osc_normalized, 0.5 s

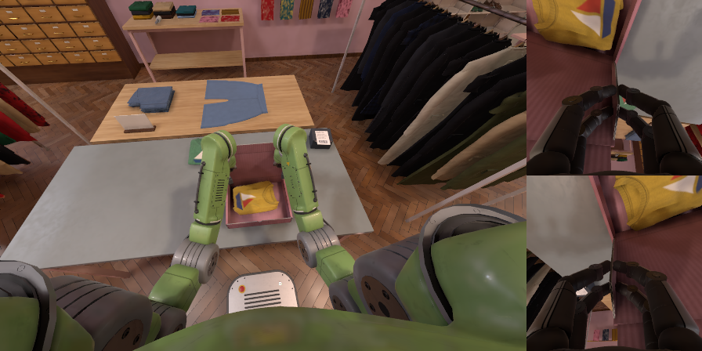R 547 -158 241, 38 -12 -92, 28 96 -1, 0, tips 18 -9 145, 18 5 144, -18 7 144, -18 -7 145. L 550 101 243, 40 12 -91, -27 96 1, 0, tips 19 10 146, 18 -4 144, -18 -7 145, -18 8 145. Base. Camera 104 -9 826, 55 -7 -83, -12 -99 0

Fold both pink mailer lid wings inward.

[0.003, 0.008, 0.001, -0.002, -0.011, -0.047, 1.00, 0.000, 0.000, 0.000, 0.000, 0.000, 0.000, 0.000, 0.000, 0.000, 0.000, 0.000, 0.000, 0.000, -0.004, 0.001, 0.002, -0.008, 0.051, 1.00, -0.001, -0.005, -0.001, 0.000, 0.002, -0.002, 0.000, -0.002, 0.002, 0.000, -0.009, -0.005, 0.000, 0.000, 0.000]
